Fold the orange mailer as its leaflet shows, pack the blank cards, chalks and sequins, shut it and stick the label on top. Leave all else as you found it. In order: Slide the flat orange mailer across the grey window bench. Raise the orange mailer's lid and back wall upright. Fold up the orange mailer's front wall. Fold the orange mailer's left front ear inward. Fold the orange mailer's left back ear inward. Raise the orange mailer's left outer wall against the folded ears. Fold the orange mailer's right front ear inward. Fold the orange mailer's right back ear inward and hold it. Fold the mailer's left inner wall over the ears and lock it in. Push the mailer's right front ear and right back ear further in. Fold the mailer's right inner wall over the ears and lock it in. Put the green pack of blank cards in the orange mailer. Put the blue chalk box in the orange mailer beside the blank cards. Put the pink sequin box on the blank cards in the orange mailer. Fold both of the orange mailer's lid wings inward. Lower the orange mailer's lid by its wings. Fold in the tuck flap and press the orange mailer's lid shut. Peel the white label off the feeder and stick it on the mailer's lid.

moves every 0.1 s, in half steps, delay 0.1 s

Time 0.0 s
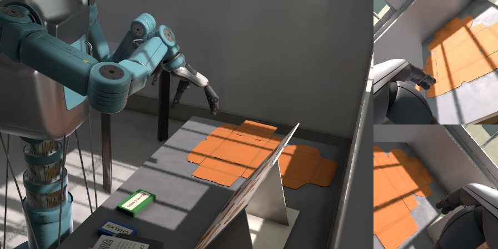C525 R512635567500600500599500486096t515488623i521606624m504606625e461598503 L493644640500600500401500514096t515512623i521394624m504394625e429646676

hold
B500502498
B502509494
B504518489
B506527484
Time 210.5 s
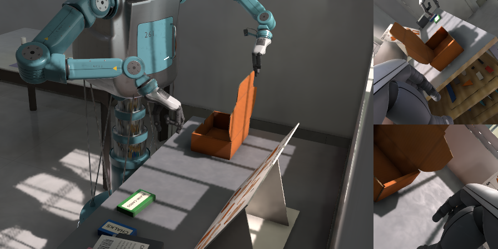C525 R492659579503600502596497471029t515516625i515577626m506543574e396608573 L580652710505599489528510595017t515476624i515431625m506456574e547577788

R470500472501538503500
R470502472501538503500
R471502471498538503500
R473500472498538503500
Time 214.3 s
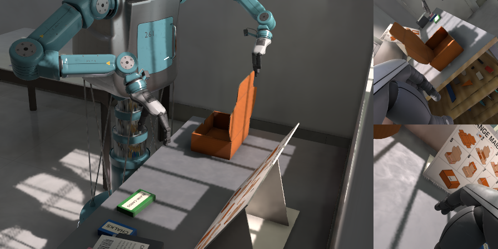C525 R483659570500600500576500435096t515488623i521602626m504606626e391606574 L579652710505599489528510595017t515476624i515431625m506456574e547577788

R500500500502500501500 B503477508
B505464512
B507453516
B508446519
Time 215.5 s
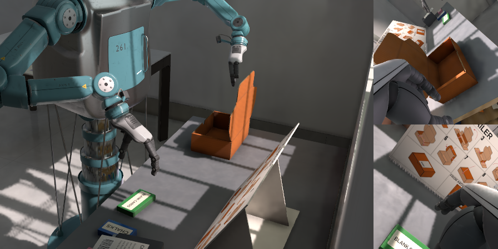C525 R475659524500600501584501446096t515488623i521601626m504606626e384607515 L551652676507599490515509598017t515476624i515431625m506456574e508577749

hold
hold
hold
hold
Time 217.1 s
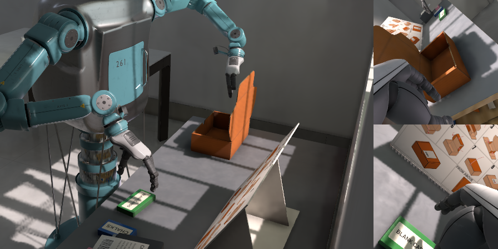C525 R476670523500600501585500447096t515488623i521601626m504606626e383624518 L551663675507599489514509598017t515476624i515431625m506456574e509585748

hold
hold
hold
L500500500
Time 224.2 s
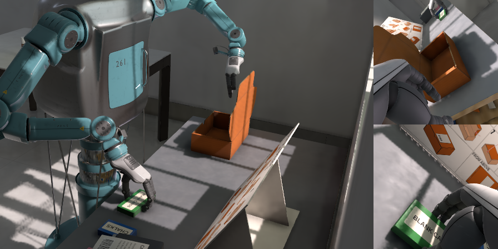C525 R476687522500600500585500448050t515513624i521578625m504579625e382631524 L551663675507599489514510599017t515476624i515431625m506456574e509585748

R500448500500498500500
R502424501500486500500
R504414505500474500500
R522426518500466500500
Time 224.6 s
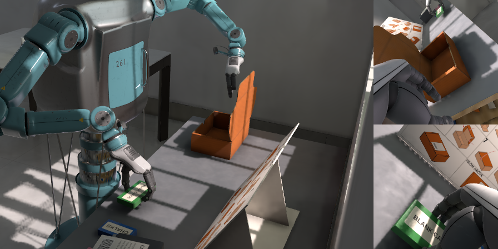C525 R476675522500600500589500454050t515513624i521578625m504579625e382622518 L551663675507599489514510598017t515476624i515431625m506456574e509585748

R540450534502464501500
R559474550502462501500
R568486562500460500500
R564488572500462500500
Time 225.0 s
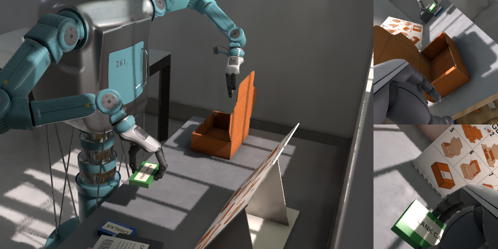C525 R485666530500600500598500478050t515513624i521578625m504579625e393626515 L551663675507599490514509599017t515476624i515431625m506456574e509585748

R557486579500462500500t502521497m500492498
R550482584501462498500
R546480586501462498500
R545478588500462500500
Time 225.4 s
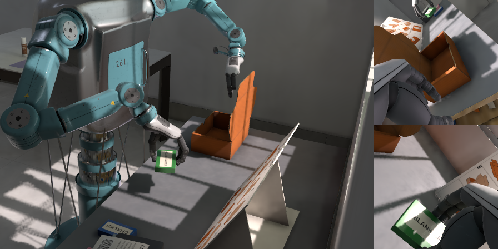C525 R496663547500600500600500506050t515513625i521578625m504579625e410634518 L551663675507599490514509599017t515476624i515431625m506456574e509585748

R545478588500462500500
R542478589502462501500
R542478589503462499500
R543478587501462498500
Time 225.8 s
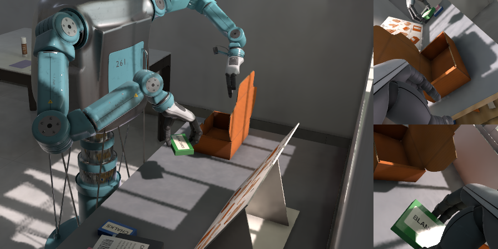C525 R506659565499600500594501533050t515513625i521578625m504578625e428638523 L551663675507599490514509599017t515476624i515431625m506456574e509585748

R543478587500462500500
R542478589500462500500
R544478590501462498500
R546484586501462498500
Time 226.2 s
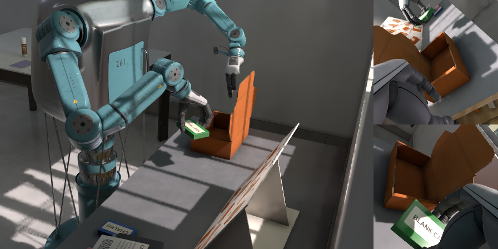C525 R515654583500600500582500557050t515513625i521578625m504578625e447637531 L551663675507599490514509599017t515476624i515431625m506456574e509585748

R548492583500462500500
R550506580502462501500
R552518576503462499500
R556530574501462498500
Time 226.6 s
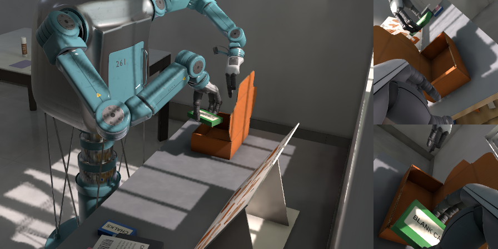C525 R525654600499600500563501578050t515513625i521578625m504578625e462633542 L551663675507599490514509599017t515476624i515431625m506456574e509585748

R556540569501462498500
R548552555501470498500
R534560540501478498500
R518542520
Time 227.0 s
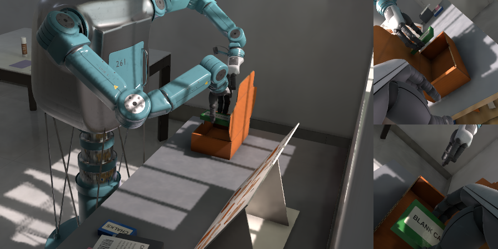C525 R536663613499600500542500591050t515513625i521578625m504578625e471631554 L551663675507599490514509599017t515476624i515431625m506456574e509585748

hold
hold
R500500500500500500500
R500500500
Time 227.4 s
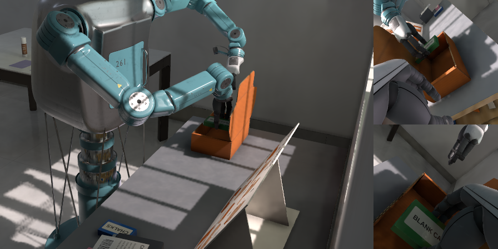C525 R537667615500600500539500592050t515513625i521578625m504578625e471631555 L551663675507599489514509599017t515476624i515431625m506456574e509585748

hold
hold
R501522498
R501546498
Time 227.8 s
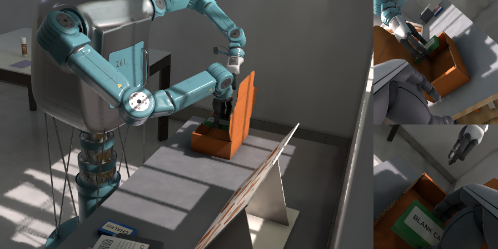C525 R537668615500600500539500592050t515513625i521578625m504578625e471632556 L551663675507599489514509599017t515476624i515431625m506456574e509585748

R500560500e491514504
R499558502e494506499
R500554500e496506500
R499546497
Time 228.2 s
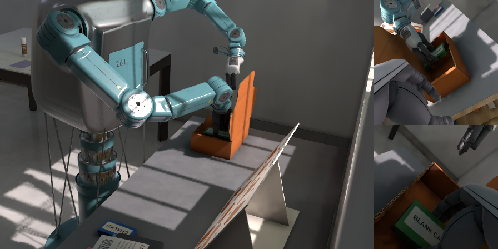C525 R537680615500600500539500592050t515513625i521578625m504578625e469634556 L551663675507599489514509599017t515476624i515431625m506456574e509585748

R498538499
R500528500e499502502
R500516500e503496499
hold
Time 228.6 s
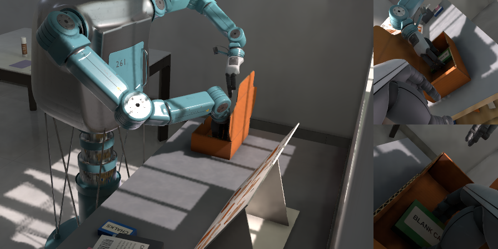C525 R537686615500600500539500592050t515513625i521578625m504578625e469635557 L551663675507599489514510599017t515476624i515431625m506456574e509585748

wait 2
Rt501511499i499493499m500496499
Rt499500500i500499500m500499500
Rt500499500i500501500m500501500
Rt500499500i500502500m500502500
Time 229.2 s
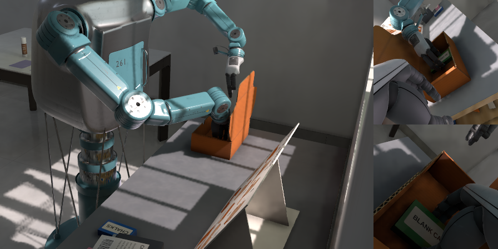C525 R537686615500600500539500592053t515511625i521579625m504579625e469634557 L551663675507599489514509599017t515476624i515431625m506456574e509585748

Rt500499500i500502500m500503500
Rt500498500i500503500m500503500
Rt500493500i500508500m500507500
Rt500495500
hold
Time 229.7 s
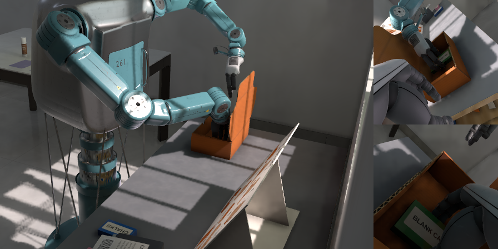C525 R537686615500600500539500592064t515506625i521586626m504585625e469634557 L551663675507599489514510599017t515476624i515431625m506456574e509585748

Rm500502500
hold
hold
R500480500
R500444500t500501500
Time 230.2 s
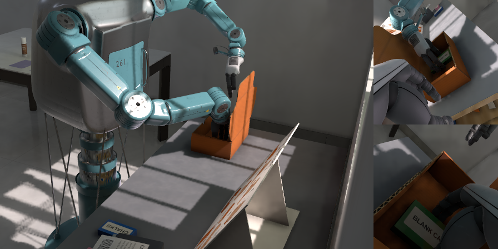C525 R537685615500600500539500592069t515505625i521588625m504588625e469634556 L551663675507599489514510598017t515476624i515431625m506456574e509585748

R500416500
R498408499
R488422481
R469444451498500499500
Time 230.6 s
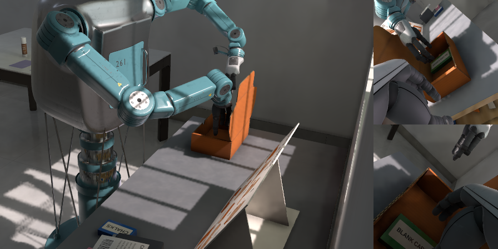C525 R536668614500600500539500592068t515505625i521588625m504588625e471629551 L551663675507599489514510598017t515476624i515431625m506456574e509585748

R452468424
R443484414499500497500
R440494410
R439498407
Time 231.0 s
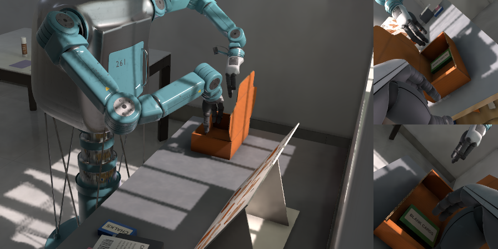C525 R525663597502600499540500592068t515505625i521588625m504588625e460631536 L551663675507599489514510598017t515476624i515431625m506456574e509585748

R441498405498500499500
R441500405
R443502405498500499500
R446504404
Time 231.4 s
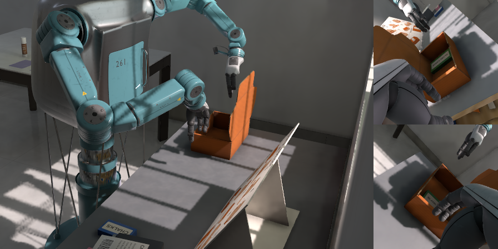C525 R513663577504600498540500592068t515505625i521588625m504588625e443630522 L551663675507599489514510598017t515476624i515431625m506456574e509585748

R449506403498502499500
R450506402
R450506402499500497500
R449504403499500497500
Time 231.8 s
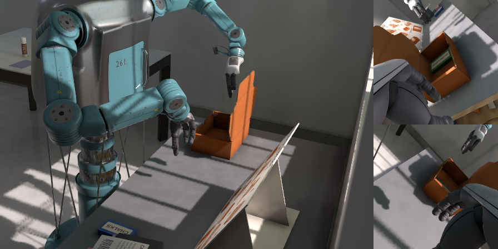C525 R502664557506600498541500591068t515505625i521588625m504588625e426626513 L551663675507599489514510598017t515476624i515431625m506456574e509585748

R449504403e425462469
R450506402498502499500
R450506402
R447506402498500499500
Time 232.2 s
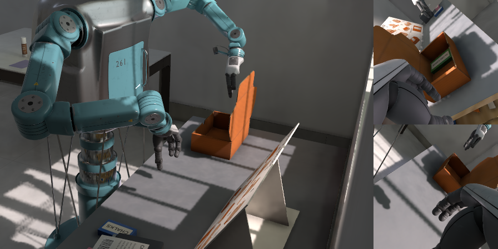C525 R492665537507600497541500591068t515505625i521588625m504588625e411618508 L551663675507599489514510598017t515476624i515431625m506456574e509585748

R447506402498500499500
R449506403498502499500
R450504402498502499500
R450504402498500499500
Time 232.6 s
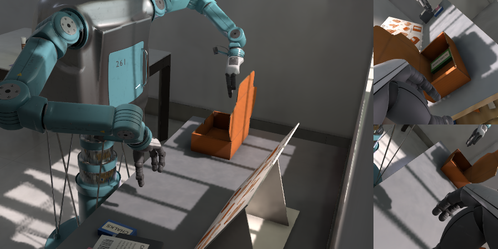C525 R481666517509600497542500591068t515505625i521588625m504588625e400611506 L551663675507599489514510598017t515476624i515431625m506456574e509585748

R450506402498500496500
R449506403
R455512409
R462526421498502499500
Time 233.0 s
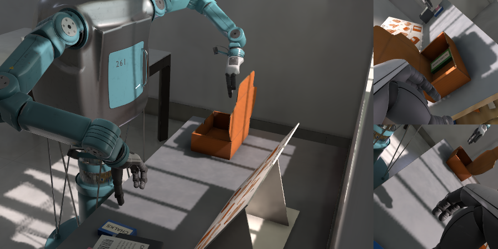C525 R470667497511599496542499591068t515505625i521588625m504588625e396608506 L551663675507599489514510598017t515476624i515431625m506456574e509585748

R476528443
R490516475
R499504495
hold
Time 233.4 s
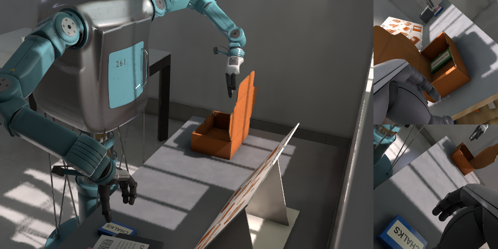C525 R467671489511599495543499590068t515505625i521588625m504588625e397610506 L551663675507599489514510598017t515476624i515431625m506456574e509585748

hold
R499526497t500499500
R499550495500502500500t500501500i500499500
R498558496e511520505
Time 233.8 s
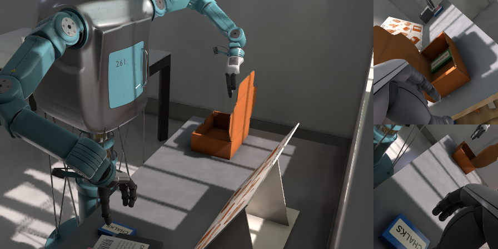C525 R467676489511599495543500590068t515505625i521588625m504588625e399612507 L551663675507599489514509599017t515476624i515431625m506456574e509585748

R499552497
R500546500
R500542500
R500526500
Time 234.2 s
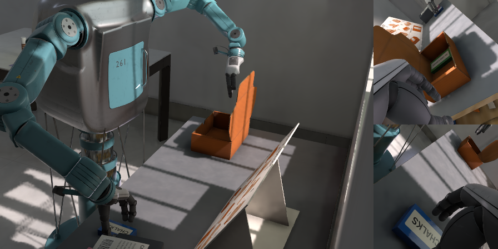C525 R467686489511599495543499590067t515506625i521587625m504588625e401616508 L551663675507599489514510598017t515476624i515431625m506456574e509585748

R500510500
hold
hold
Rt500504500i500495500m500495500
hold
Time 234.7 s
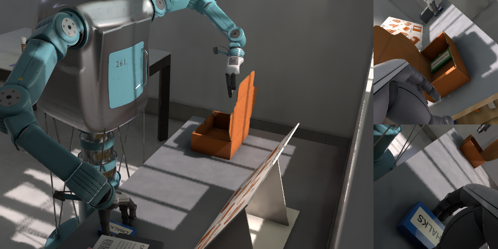C525 R467687489511599495543500590065t515507625i521586625m504587625e402617508 L551663675507599489514509599017t515476624i515431625m506456574e509585748

Rt500504500i500495500m500495500
Rt500504500i500495500m500495500
Rt500504500i500495500m500495500
Rt500504500i500495500m500495500
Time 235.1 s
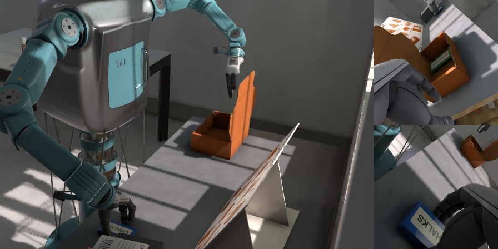C525 R467687489511599495543500590053t515512625i521579625m504580625e402617508 L551663675507599489514510599017t515476624i515431625m506456574e509585748

Rt500504500i500495500m500495500
Rt500504500i500495500m500495500
Rt500499500i501500500m500495500
Rt500504499i500497499m500499499
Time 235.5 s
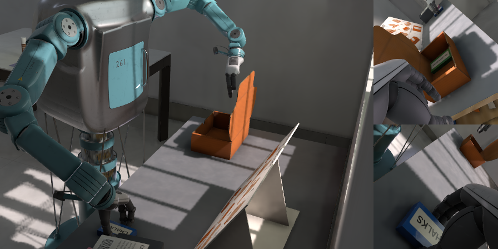C525 R467687489511599495543500590048t515513625i521576626m504575626e402617508 L551663675507599489514510598017t515476624i515431625m506456574e509585748

Rt500513498i500493499m500498499
Rt501521497i499488498m500496499
R500500500500502500500t501520497m500494499
Rt501521496i499486497m500492498
hold
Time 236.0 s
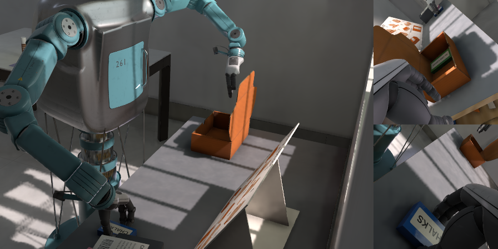C525 R467687489511599495544500590045t515516624i521575625m504576625e402617508 L551663675507599489514510598017t515476624i515431625m506456574e509585748

hold
hold
hold
R500486500
R500462500
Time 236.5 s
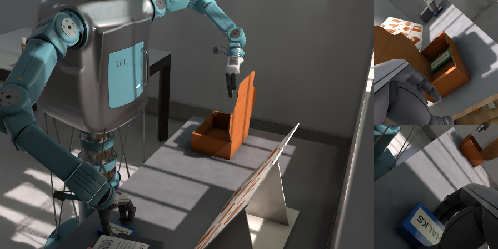C525 R467686489511599495544500590045t515516624i521575625m504576625e401616508 L551663675507599489514509599017t515476624i515431625m506456574e509585748

R500434500
R501412503
R511412521500498500500
R529432548
